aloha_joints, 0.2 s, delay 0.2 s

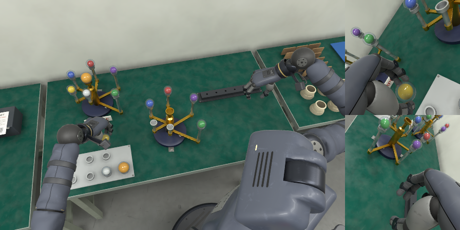R joints 122 115 -101 125 109 -81 -31, 316 -411 203, -1 0 -100, 71 70 0, 37, tips 15 21 124, 24 73 125, 6 73 125, -10 41 66, -22 39 59. L joints 84 44 -82 90 96 -58 -18, 591 137 151, 0 0 -100, -50 87 0, 34, tips 15 -21 124, 24 -70 125, 6 -70 125, -10 -41 57, -22 -41 52. Torso joints 648. Base. Camera 98 242 1008, 39 -36 -85, -67 -74 1
[1.467, 0.771, -1.426, 1.569, 1.678, -1.017, -0.308, 0.35, 0.015, -0.021, 0.124, 0.024, -0.070, 0.125, 0.006, -0.070, 0.125, -0.010, -0.041, 0.057, -0.022, -0.041, 0.052, 2.136, 2.010, -1.770, 2.185, 1.905, -1.417, -0.539, 0.39, 0.015, 0.021, 0.124, 0.024, 0.073, 0.125, 0.006, 0.073, 0.125, -0.010, 0.041, 0.066, -0.022, 0.039, 0.059, 0.648, 0.000, 0.000, 0.000]

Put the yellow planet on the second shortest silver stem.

[1.588, 0.625, -1.446, 1.704, 1.582, -1.055, 0.033, 0.20, 0.015, -0.033, 0.122, 0.023, -0.062, 0.124, 0.006, -0.065, 0.124, -0.010, -0.042, 0.056, -0.022, -0.042, 0.051, 2.137, 2.009, -1.769, 2.185, 1.906, -1.418, -0.538, 0.39, 0.015, 0.021, 0.124, 0.024, 0.073, 0.125, 0.006, 0.073, 0.125, -0.010, 0.041, 0.066, -0.021, 0.039, 0.059, 0.648, 0.000, 0.000, 0.000]
